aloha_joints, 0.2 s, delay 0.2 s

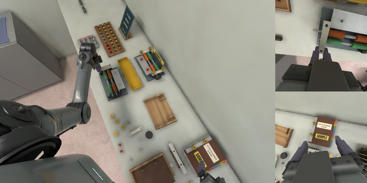R joints -34 -6 23 135 -43 -61 25, 330 -300 202, 57 0 -82, 0 -100 0, 94. L joints 10 9 43 80 -6 -93 -64, 384 563 93, 0 0 -100, -44 -90 0, 17. Torso joints 595. Base. Head 42 69. Camera 202 37 902, 27 24 -93, 66 -75 0
[0.169, 0.152, 0.758, 1.397, -0.113, -1.629, -1.118, 0.18, -0.587, -0.113, 0.410, 2.365, -0.757, -1.067, 0.431, 1.00, 0.595, 0.000, 0.000, 0.000, 0.725, 1.200]

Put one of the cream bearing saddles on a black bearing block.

[0.169, 0.160, 0.751, 1.325, -0.113, -1.561, -1.113, 0.00, -0.587, -0.113, 0.410, 2.365, -0.757, -1.067, 0.431, 1.00, 0.595, 0.000, 0.000, 0.000, 0.724, 1.200]
